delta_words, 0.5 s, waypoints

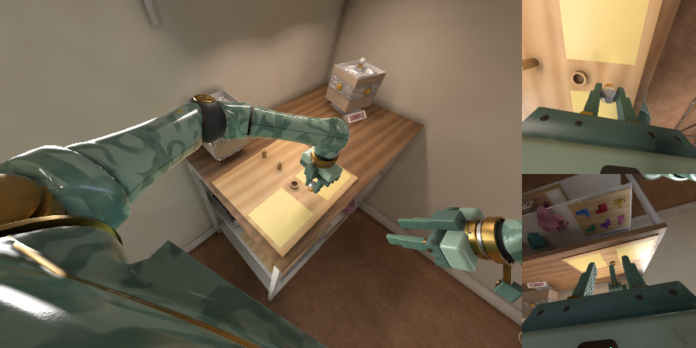R 308 405 168, -39 81 43, -75 -1 -66, 46. L 167 496 358, 0 100 1, 58 1 -82, 26. Base. Camera 572, 0 77 63, 100 0 0

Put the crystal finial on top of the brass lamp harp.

R right 0 L left 63 up 72 away 73 ccw 31 close 26 B500500500
